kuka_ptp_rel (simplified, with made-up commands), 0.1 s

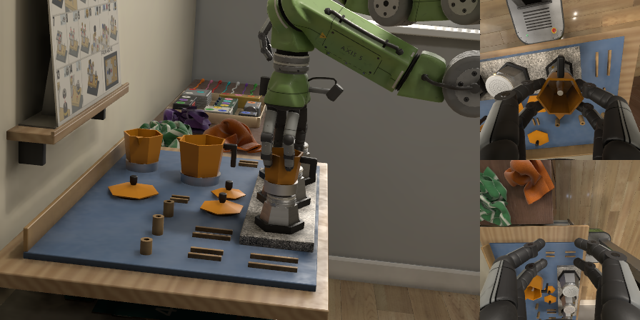R joints 35 -18 87 46 114 155 -102, 417 -432 1083, 0 1 -100, -100 -1 0, 45, tips 19 -30 147, 18 31 146, -18 30 147, -18 -30 146. L joints -9 -35 60 88 118 150 27, 377 148 985, 0 0 -100, 18 98 0, 42, tips 19 29 146, 18 -29 146, -18 -27 146, -18 28 146. Torso joints 837. Base. Camera 343 1446 1329, 8 -96 -26, -99 -10 8

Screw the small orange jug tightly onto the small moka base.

R: PTP_REL {A1 0.02, A2 -0.10, A3 0.08, A4 0.04, A5 -0.01, A6 0.02, A7 -0.03}
L: PTP_REL {A1 0.07, A2 0.07, A3 -0.57, A4 0.34, A5 0.36, A6 -0.43, A7 0.29}
L: GRIP(26.9)
